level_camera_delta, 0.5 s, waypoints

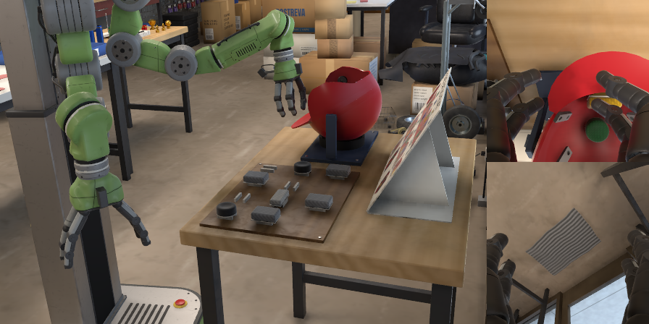R -292 534 969, 0 100 0, 88 0 47, 126, tips 18 -74 147, 18 74 147, -18 74 147, -18 -74 147. L 122 504 1716, 13 98 -12, 43 5 90, 60, tips 18 38 147, 18 -38 147, -18 -37 146, -18 37 146. Base. Camera 629, -2 36 93, 100 6 0

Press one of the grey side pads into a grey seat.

R500501500m500500500r500500500 L419527330496496481499t500500500m500500500r500500500 B500500500
